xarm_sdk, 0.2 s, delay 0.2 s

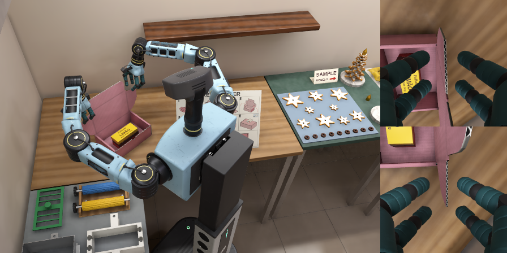R 591 -207 236, 12 22 -97, 99 -8 10, 28, tips 19 -22 131, 19 22 131, -19 22 131, -19 -22 131. L 608 87 227, 10 -7 -99, 99 -5 10, 28, tips 19 22 131, 19 -22 131, -19 -22 131, -19 21 131. Base. Camera -423 657 1351, 41 -54 -73, -78 -62 3
right.set_servo_cartesian([591.2, -207.1, 235.8, 173.9, -13.4, 86.9])
right.set_gripper_position(211)
right.move_thumb(18.5, -22.0, 131.2)
right.move_index(18.6, 21.9, 131.0)
right.move_middle(-18.6, 21.8, 131.2)
right.move_ring(-18.6, -22.0, 131.3)
left.set_servo_cartesian([608.2, 86.8, 226.5, 174.0, 3.9, 86.7])
left.set_gripper_position(212)
left.move_thumb(18.6, 21.9, 131.0)
left.move_index(18.6, -22.1, 131.0)
left.move_middle(-18.6, -21.8, 131.1)
left.move_ring(-18.6, 21.5, 130.8)
base.move(0.0, 0.0, 0.0)

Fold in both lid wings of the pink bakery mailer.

right.set_servo_cartesian([590.3, -205.4, 232.5, 173.9, -13.4, 86.9])
right.set_gripper_position(214)
right.move_thumb(18.5, -22.3, 131.2)
right.move_index(18.6, 22.2, 130.7)
right.move_middle(-18.6, 22.2, 131.3)
right.move_ring(-18.6, -22.4, 131.4)
left.set_servo_cartesian([608.1, 87.7, 223.8, 174.0, 4.0, 86.7])
left.set_gripper_position(216)
left.move_thumb(18.6, 22.3, 131.5)
left.move_index(18.6, -22.5, 131.1)
left.move_middle(-18.6, -22.2, 131.2)
left.move_ring(-18.6, 21.8, 130.9)
base.move(0.0, 0.2, 0.0)
